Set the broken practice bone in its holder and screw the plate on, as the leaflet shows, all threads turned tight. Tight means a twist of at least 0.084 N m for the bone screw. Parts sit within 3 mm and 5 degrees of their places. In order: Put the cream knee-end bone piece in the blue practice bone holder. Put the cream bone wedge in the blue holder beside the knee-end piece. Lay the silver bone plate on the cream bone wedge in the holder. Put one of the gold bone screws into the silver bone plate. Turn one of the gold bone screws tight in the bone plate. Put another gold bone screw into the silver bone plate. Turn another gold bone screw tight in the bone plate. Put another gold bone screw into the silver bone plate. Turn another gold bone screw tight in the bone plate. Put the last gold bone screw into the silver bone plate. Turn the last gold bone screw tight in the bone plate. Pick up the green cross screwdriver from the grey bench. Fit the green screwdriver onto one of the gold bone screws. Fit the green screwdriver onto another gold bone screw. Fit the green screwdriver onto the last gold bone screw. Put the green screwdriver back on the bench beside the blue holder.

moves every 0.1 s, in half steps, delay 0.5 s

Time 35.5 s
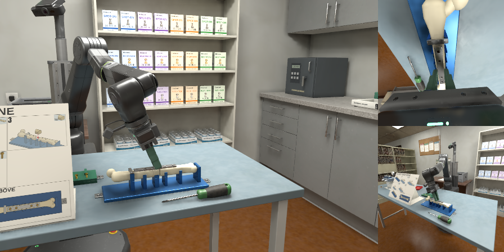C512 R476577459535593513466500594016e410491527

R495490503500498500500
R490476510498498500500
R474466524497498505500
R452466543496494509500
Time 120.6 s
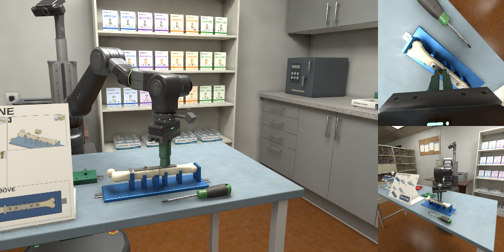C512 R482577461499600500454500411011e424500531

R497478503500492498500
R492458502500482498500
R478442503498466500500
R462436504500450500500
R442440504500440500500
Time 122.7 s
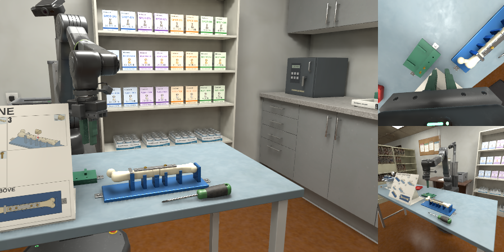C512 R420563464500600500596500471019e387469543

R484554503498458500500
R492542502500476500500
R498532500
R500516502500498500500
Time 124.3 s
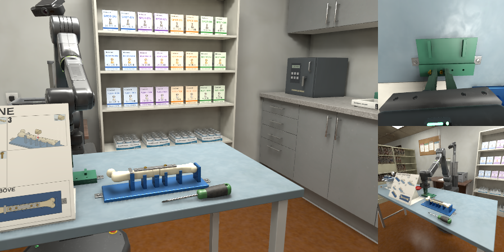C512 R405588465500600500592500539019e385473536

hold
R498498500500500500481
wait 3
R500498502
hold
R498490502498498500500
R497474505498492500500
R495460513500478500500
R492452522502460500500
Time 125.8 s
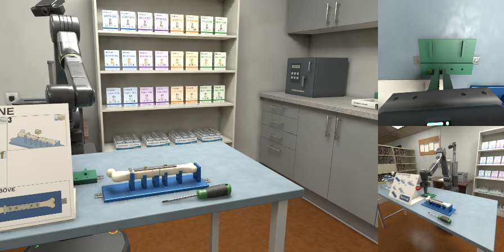C512 R404583466500600499588500547008e383470539

R527442521500436500500
R536446517500436500500
R545452511502436500500
R550458506502438500500
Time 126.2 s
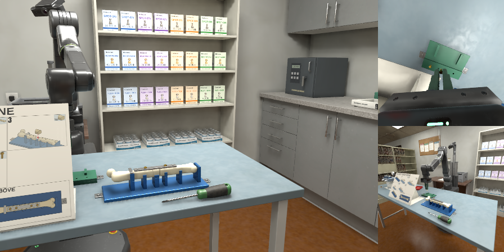C512 R404570471500600500560501580008e379465548

R555466501500438500500
R559472498500436500500
R562480493500436500500
R563488489500436500500
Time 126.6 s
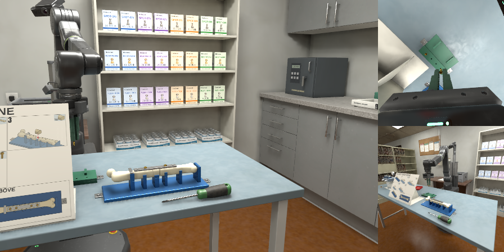C512 R412558475500600500515500599008e379463553

R564492484500436498500
R564498482500436498500
R561504481500438500500
R559508479500438500500
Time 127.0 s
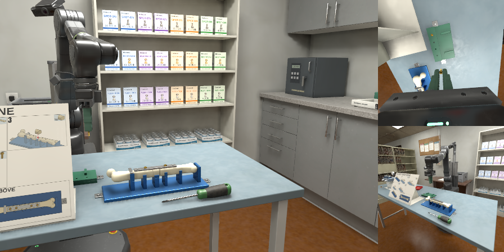C512 R425552474499600500468500595008e385465552

R558512475500436498500
R556518474500436498500
R551524471500436500500
R548528467500436500500
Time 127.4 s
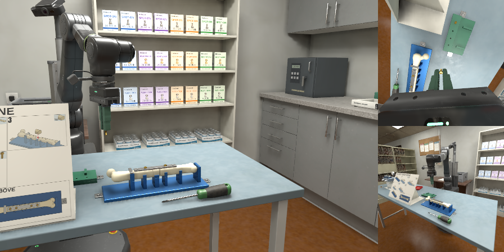C512 R439552470499600500427499568008e393470546

R542532467500438498500
R536536468500440498500
R528536469500444498500
R521532475500454500500
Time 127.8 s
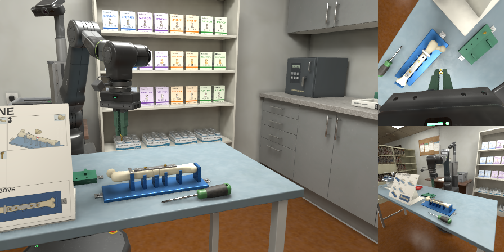C512 R452556464499600500403499526008e402478539

R511528483498468500500
R505526493498484498500
R498520498
R496508501
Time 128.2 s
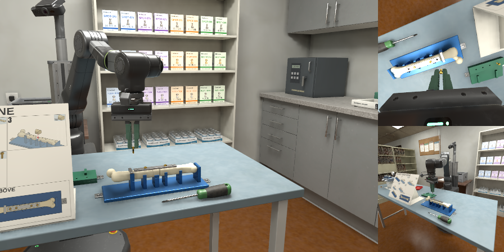C512 R461564456499600500402500481008e410487532

hold
hold
hold
hold
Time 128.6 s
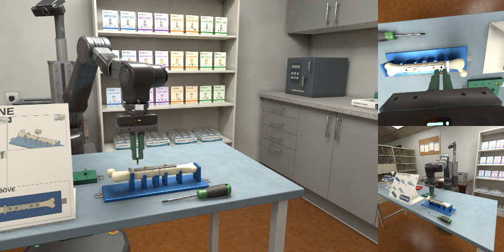C512 R462570454500600500406499466008e412491529

hold
R496498501
hold
hold
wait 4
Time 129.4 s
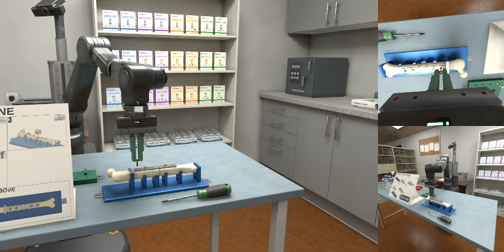C512 R462570454500600500406500467008e412491529

R498504502
R498510502502500500500
R498512502
R498510500
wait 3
R498504500
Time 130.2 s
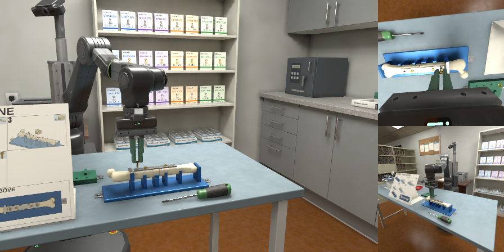C512 R462572454500600500406500467008e412491529

R498508500
hold
hold
hold
R496502501
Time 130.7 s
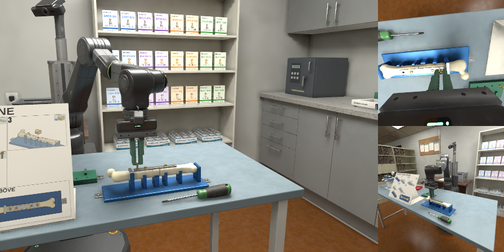C512 R462573454500600501406500467008e413492529

R496506501500508500500
R498506502500544500500
R498502502500584500500
R498502502500604500500
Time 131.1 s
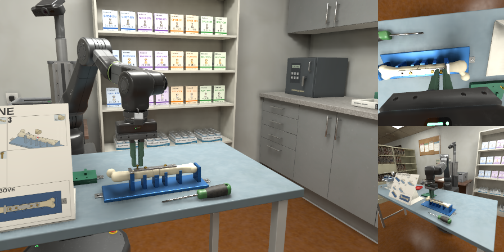C512 R462574454500600501406500467008e413492528

R498502500500608500500
R498502500500606500500
R498502500500606502500
R498502502500608502500
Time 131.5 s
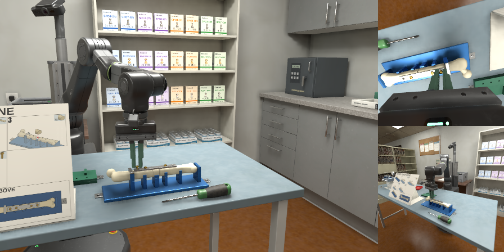C512 R462575454500600500400500499008e413492528

R498502502500608500500
R498502502500608500500
R498502502500608500500
R498502502500608500500
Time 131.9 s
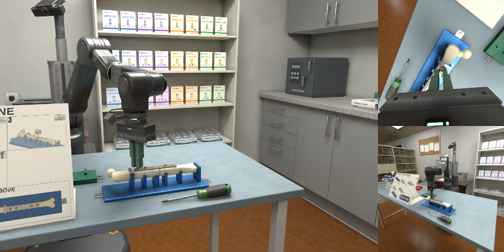C512 R462575454500600500429500571008e413492528

R498502502500606500500
R498502502502606500500
R498502502502608500500
R498502502500608500500
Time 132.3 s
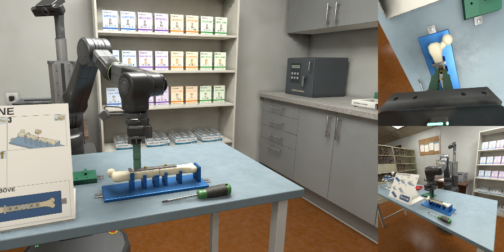C512 R462575454500600500493500600008e413492528

R498502502500608500500
R498502502500608500500
R498502502502608500500
R498502502500606500500
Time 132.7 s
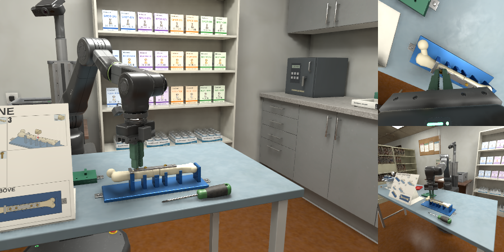C512 R462575454500600500574500567008e413492528

R498502502500606500500
R498502502500608500500
R498502502500608500500
R498502502500608500500
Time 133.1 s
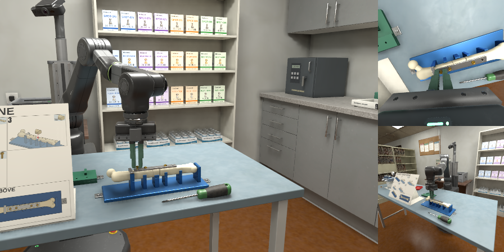C512 R462575454500600500600500493008e413492528

R498502502500608498500
R498502502500606498500
R498502502500606500500
R498502502500608500500
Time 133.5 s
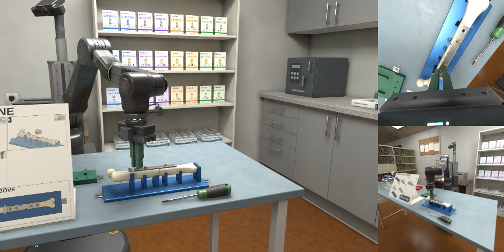C512 R462575454499600500564500423008e413492528

R498502502500600500510
R498502502500562500505
R498502502500524500500
hold
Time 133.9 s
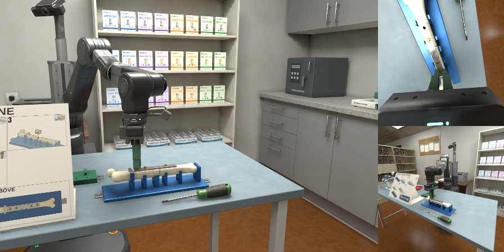C512 R462576454500600500489500401008e413492528

hold
R498496500
hold
hold
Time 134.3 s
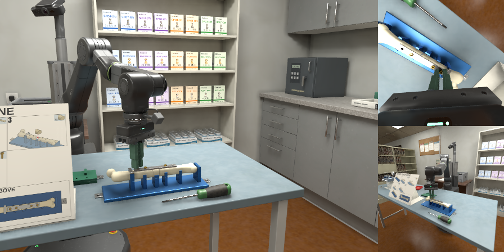C512 R462576454500600500444500417018e413492528

hold
hold
hold
R498498502500456500500
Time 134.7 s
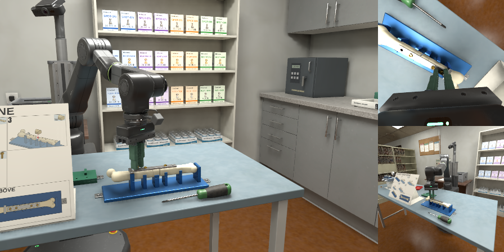C512 R462576454500600500444500417013e413492528

R498498502500412500500
R498498500500398500500
R498498500500398500500
R496498501500398500500
R497498503500398500500
R498496500500396500500
R498498500502396500500
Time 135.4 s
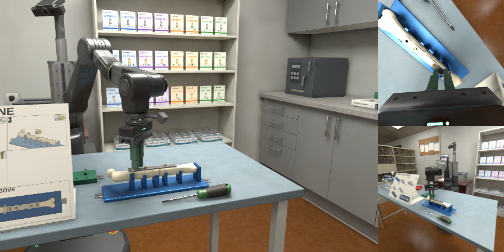C512 R462576454500600500473500404013e413492528

R498498500502398500500
R498498502500398500500
R498498502500396498500
R498498502500396498500
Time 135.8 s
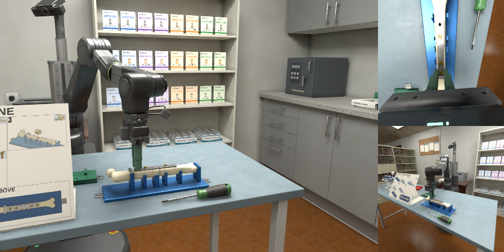C512 R462576454500600500548500412013e413492529

R496498501500398500500
R498496500500398500500
R498498500500396500500
R498498500500396500500
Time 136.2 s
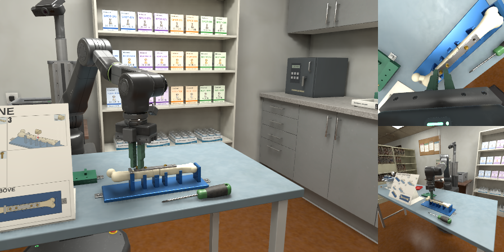C512 R462576454500600500598500481013e413492528

R498498502500398500500
R498498502500398500500
R497498503500398500500
R496496501500396498500
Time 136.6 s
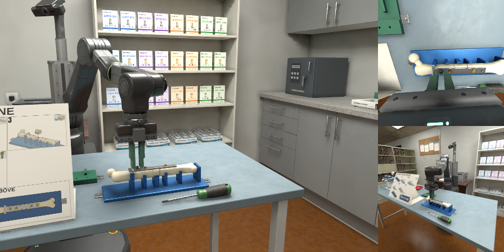C512 R462576454500600500588500547013e413492528

R498496500500396498500
R498498500500398500500
R498498502500398500500
R498498502500396500500
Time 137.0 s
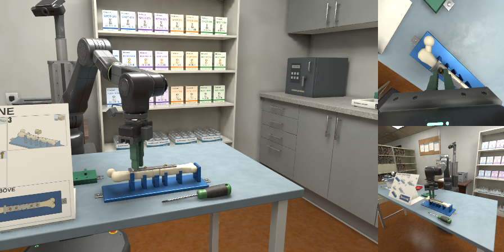C512 R462576454500600500520500598013e413492528

R498498500500396498500
R498498500500398498500
R496498501500398500500
R498498502498398500500
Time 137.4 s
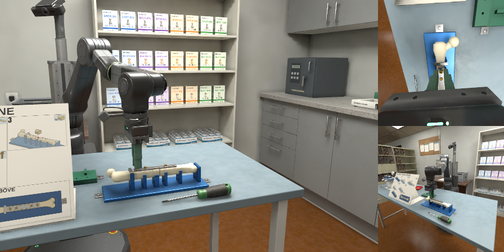C512 R462575454500600501445499583013e413492528

R498498500500398498500
R498496500500404500500
R498498500500440500500
R498498502500478500500
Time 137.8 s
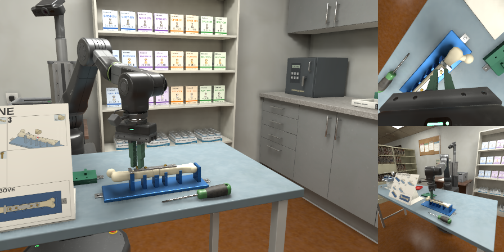C512 R462575454500600501405500530013e413492528

hold
R497498503500500500487
hold
R498498500
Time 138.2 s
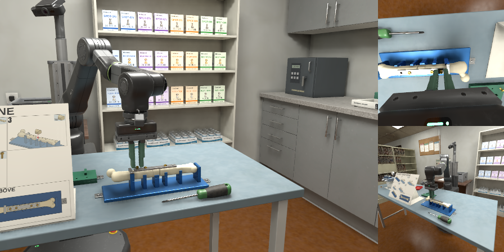C512 R462575454499600500413500451013e413492528

hold
hold
hold
R498498500500544498500
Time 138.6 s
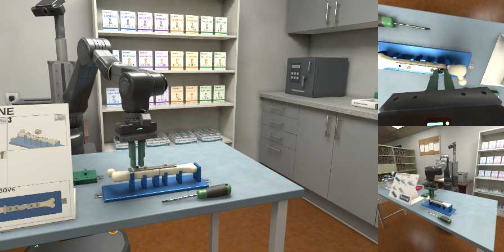C512 R462575454499600500415500447013e413492528

R498498500500588498500
R498498500500602500500
R498498500500602502500
R498498500498602500500
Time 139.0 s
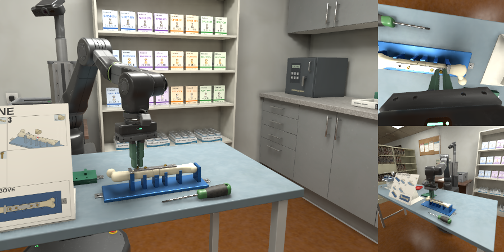C512 R462575454499600501415500447008e413492528

R498498500498604500500
R498498500500604500500
R498498500500602500500
R498498500500602500500
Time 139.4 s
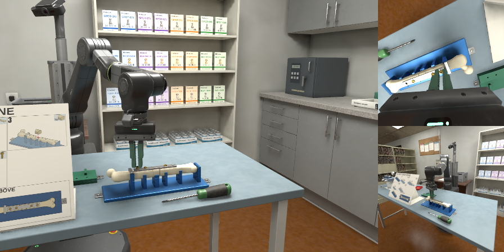C512 R462575454500600501401500516008e413492528

R496498501500604500500
R496498501500604500500
R496498501500602500500
R497498503500602500500
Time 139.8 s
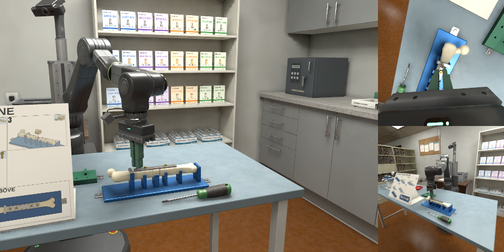C512 R462575454500600500441500581008e413492528

R497498503500604500500
R497498503502604502500
R497498503502602500500
R497498503500602500500
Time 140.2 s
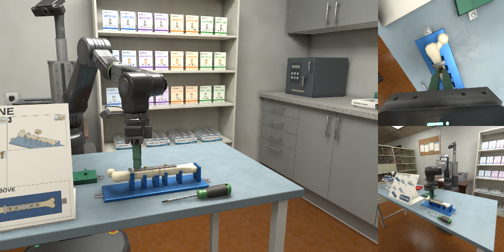C512 R462575454500600500515500599008e413492528

R497498503500602500500
R497498503500602500500
R498498502502604500500
R498498502502604500500
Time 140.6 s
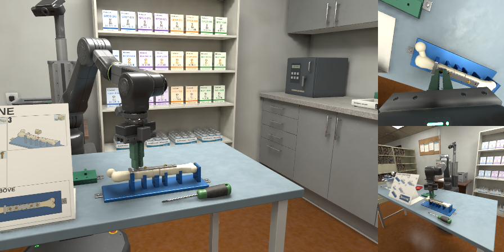C512 R462575453500600500580500560008e413492528

R498498502500602500500
R498498502500602500500
R498498502500604500500
R498498502500604500500
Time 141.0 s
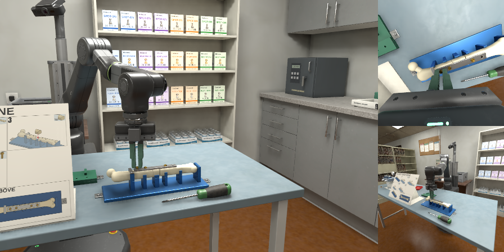C512 R462575453500600500599500486008e413492528

R498498502500602500500
R498498502500602500500
R498498502500604500500
R498498502500604500500
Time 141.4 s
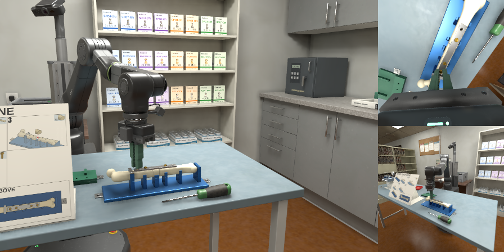C512 R462576454500600500568500426008e413492528

R498498502500596500510
R498498502500558500505
R498498500500520500500
hold
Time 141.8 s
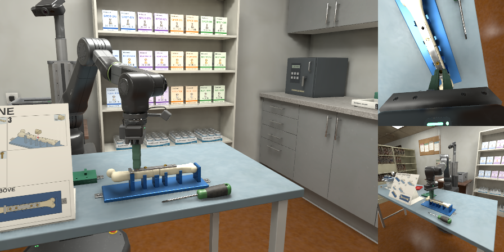C512 R462576454500600500486500401008e413492528

R498498500
hold
hold
R498498502500456498500
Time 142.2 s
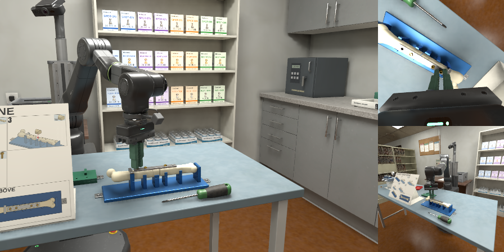C512 R462576454500600500444500417016e413492528

R498498502500414498500
R498498500500398500500
R498498500500398500500
R498498500500398500500
R497498503500396500500
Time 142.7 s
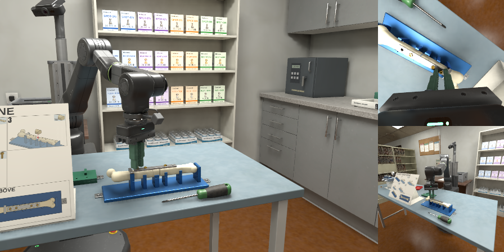C512 R462576454500600501447500415013e413492528

R497498503500396500500
R498498500500398498500
R498498500500398498500
R498498500500396500500
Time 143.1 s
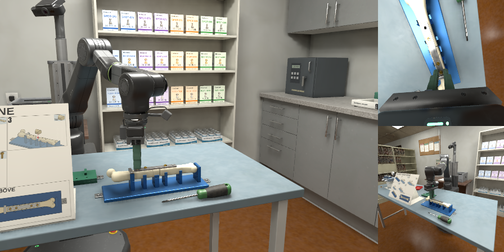C512 R462576454500600500521500402013e413492528

R498498500500396500500
R498498502500398500500
R498498502500398500500
R498498502500396500500
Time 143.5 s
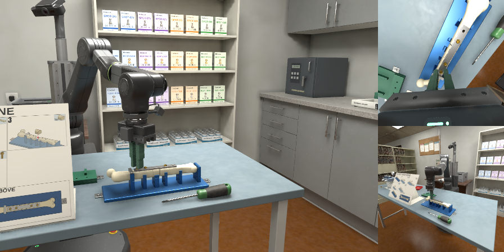C512 R462576454500600500584500445013e413492528

R498498500500396500500
R496498501500398500500
R496498501500398500500
R498498500500398500500
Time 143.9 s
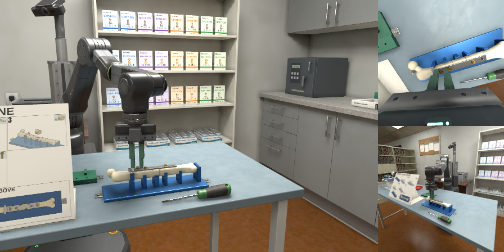C512 R462575454500600500598500520013e413492528

R498498500500398500500
R498498502500396500500
R498498502500396500500
R498498502500398498500
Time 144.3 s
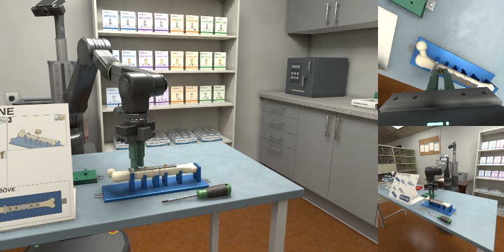C512 R462576454500600500547500588013e413492528

R498498500500398498500
R496498501500396500500
R498498500500396500500
R498498500500398500500
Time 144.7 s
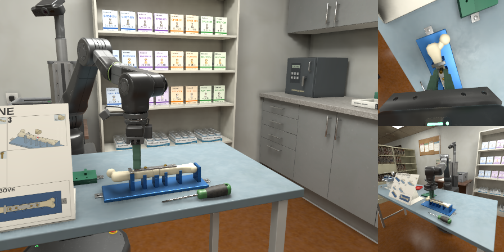C512 R462575454499600500471500596013e413492528

R498498502500398500500
R498498502500396500500
R498498500500396498500
R496498501500404498500
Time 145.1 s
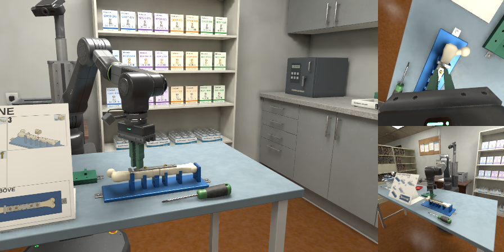C512 R462576454500600500412500547013e413492528

R496498501500442500500
R498498502500480500500
hold
R498498500500500500487
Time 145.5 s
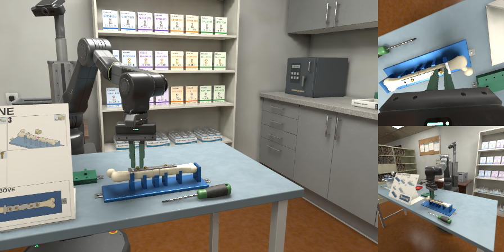C512 R462576454500600500404500472013e413492528

R498498500
hold
hold
hold
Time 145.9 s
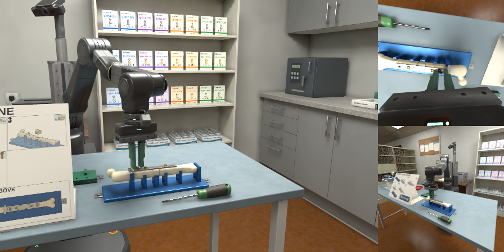C512 R462576454500600500415500447013e413492528

hold
R498498502500544500500
R498498502500588500500
R498498502500602500500
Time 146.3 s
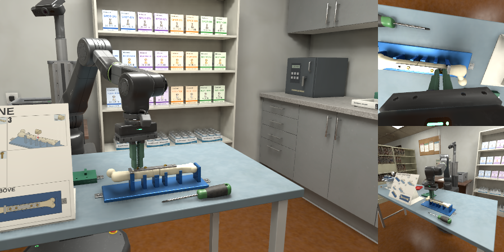C512 R462576454500600500415500448008e413492528

R498498502500602500500
R498498502500602500500
R498498500500602500500
R498498500500602500500
R498498500500604500500
